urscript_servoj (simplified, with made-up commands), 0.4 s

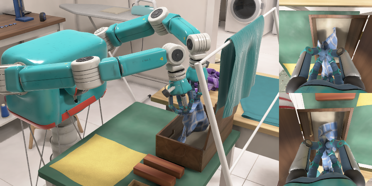R joints 109 13 -75 43 90 -88 -81, 603 15 163, 23 1 -97, -67 73 -15, 5, tips 0 -11 118, 10 0 118, 0 8 123, -8 0 123. L joints 116 36 -104 58 -57 83 83, 593 143 164, 2 -1 -100, 72 70 1, 2, tips 0 8 120, 9 0 115, 0 -7 121, -8 0 121. Torso joints 316. Base. Camera 1025 -934 737, -48 76 -44, 85 53 -1
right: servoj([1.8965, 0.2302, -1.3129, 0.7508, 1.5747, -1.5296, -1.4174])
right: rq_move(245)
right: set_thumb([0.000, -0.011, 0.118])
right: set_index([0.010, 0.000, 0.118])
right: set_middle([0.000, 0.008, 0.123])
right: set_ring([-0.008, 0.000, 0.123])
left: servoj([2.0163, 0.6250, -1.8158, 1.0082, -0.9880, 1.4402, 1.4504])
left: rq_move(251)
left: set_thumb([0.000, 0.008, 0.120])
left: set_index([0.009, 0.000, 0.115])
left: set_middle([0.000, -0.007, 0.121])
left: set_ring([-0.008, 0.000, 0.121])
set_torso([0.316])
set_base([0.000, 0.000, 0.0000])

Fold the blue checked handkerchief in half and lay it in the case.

right: servoj([1.9335, 0.2772, -1.2487, 0.8488, 1.6524, -1.6658, -1.3489])
right: rq_move(255)
right: set_thumb([0.000, 0.010, 0.102])
right: set_index([-0.022, 0.000, 0.090])
right: set_middle([0.000, -0.034, 0.078])
right: set_ring([0.034, 0.000, 0.077])
left: servoj([2.0495, 0.6431, -1.7780, 1.0122, -0.8530, 1.6754, 1.4680])
left: rq_move(255)
left: set_thumb([0.000, -0.018, 0.099])
left: set_index([-0.012, 0.000, 0.098])
left: set_middle([0.000, 0.030, 0.082])
left: set_ring([0.030, 0.000, 0.083])
set_base([0.000, 0.000, 0.0003])
